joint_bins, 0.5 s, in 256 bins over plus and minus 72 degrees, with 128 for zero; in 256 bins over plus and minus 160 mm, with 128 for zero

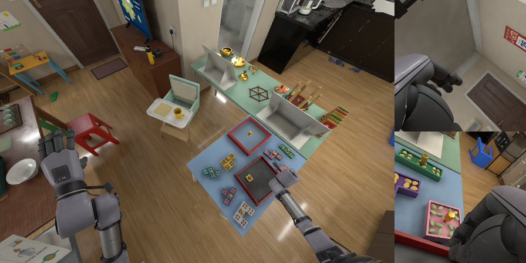R joints -24 31 85 -11 -65 103, 251 -582 88, 0 -2 -100, 7 -100 2, 0, tips 15 41 124, 21 52 126, 5 50 125, -11 40 66, -27 37 59. L joints -8 11 137 -27 -37 19, 483 344 550, 82 33 -46, -51 6 -86, 96, tips 15 12 123, 26 -105 124, 5 -106 125, -16 -106 122, -40 -102 103. Torso joints 649. Base. Camera 223 -15 963, 47 -11 -88, -23 -97 0

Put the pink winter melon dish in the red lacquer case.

133 134 121 136 130 127 76 127 110 130 129 145 129 128 143 129 128 128 129 128 128 128 128 128 128 128 128 127 255 128 128 128 128 128 128 128 128 128 128 128 128 128 128 128 128 128 128 128
